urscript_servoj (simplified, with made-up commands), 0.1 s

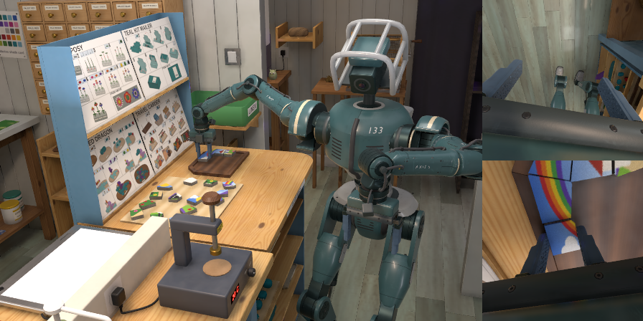R joints 52 119 -110 56 140 -62 81, -30 -779 37, 0 0 -100, -31 95 0, 41. L joints 108 36 -95 77 103 -98 41, 537 215 211, 0 0 -100, 0 -100 0, 110. Torso joints 377. Base. Camera 1554 583 886, -74 -54 -39, -57 82 -5
right: servoj([0.9055, 2.0856, -1.9120, 0.9731, 2.4508, -1.0867, 1.4165])
right: rq_move(161)
left: servoj([1.8828, 0.6271, -1.6658, 1.3374, 1.7965, -1.7151, 0.7163])
left: rq_move(0)
set_torso([0.377])
set_base([0.000, 0.000, 0.0000])

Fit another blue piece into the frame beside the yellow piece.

right: servoj([0.9189, 2.0751, -1.9279, 0.9597, 2.4538, -1.0840, 1.4112])
right: rq_move(166)
